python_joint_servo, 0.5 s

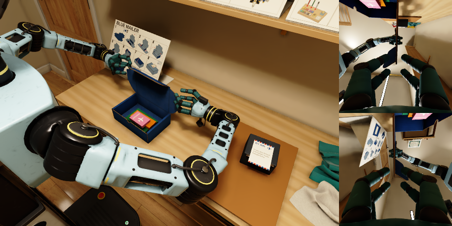R joints 50 50 -62 68 -18 77 -12, 521 -166 202, 0 100 0, -100 0 4, 22, tips 18 -19 131, 19 19 131, -19 19 131, -19 -20 131. L joints 82 51 -115 70 16 74 -30, 519 155 201, 0 -100 0, 100 0 -4, 22, tips 19 19 131, 19 -19 131, -19 -19 131, -19 19 131. Torso joints 708. Base. Camera 21 -523 743, 54 44 -72, 65 -76 2
right.servo_j([0.875, 0.880, -1.086, 1.186, -0.310, 1.336, -0.201])
right.gripper.move(0.022)
right.move_thumb(0.018, -0.019, 0.131)
right.move_index(0.019, 0.019, 0.131)
right.move_middle(-0.019, 0.019, 0.131)
right.move_ring(-0.019, -0.020, 0.131)
left.servo_j([1.423, 0.886, -1.999, 1.218, 0.279, 1.297, -0.528])
left.gripper.move(0.022)
left.move_thumb(0.019, 0.019, 0.131)
left.move_index(0.019, -0.019, 0.131)
left.move_middle(-0.019, -0.019, 0.131)
left.move_ring(-0.019, 0.019, 0.131)
torso.move(0.708)
base.move(0.000, 0.000, 0.000)

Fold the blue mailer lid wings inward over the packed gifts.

right.gripper.move(0.005)
right.move_thumb(0.018, -0.011, 0.131)
right.move_index(0.019, 0.009, 0.131)
right.move_middle(-0.019, 0.009, 0.131)
right.move_ring(-0.019, -0.012, 0.131)
left.gripper.move(0.004)
left.move_thumb(0.019, 0.009, 0.131)
left.move_index(0.019, -0.011, 0.131)
left.move_middle(-0.019, -0.011, 0.131)
left.move_ring(-0.019, 0.011, 0.131)
